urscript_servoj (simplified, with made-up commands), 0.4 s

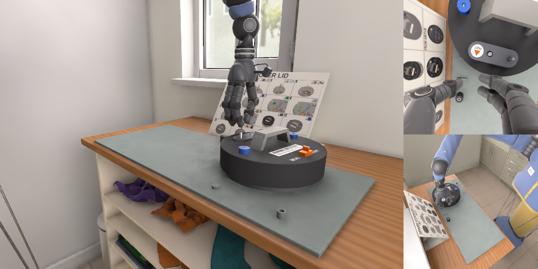R joints 110 22 -118 94 -70 18 -39, 813 -81 114, -2 -1 -100, -94 -34 2, 31, tips 0 -27 176, 15 26 178, -15 26 178. Torso joints 717. Base. Camera 362 -701 278, 43 86 -27, 89 -45 -1
servoj([1.9215, 0.3765, -2.0595, 1.6359, -1.2180, 0.3089, -0.6890])
rq_move(203)
set_thumb([0.000, -0.027, 0.176])
set_index([0.015, 0.026, 0.178])
set_middle([-0.015, 0.026, 0.178])
set_torso([0.717])
set_base([0.000, 0.000, 0.0000])

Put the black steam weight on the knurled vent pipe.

servoj([1.8593, 0.2470, -2.0304, 1.5643, -1.1981, 0.2885, -0.6158])
rq_move(202)
set_thumb([0.000, -0.028, 0.176])
set_middle([-0.015, 0.027, 0.178])
set_base([0.000, 0.000, 0.0004])
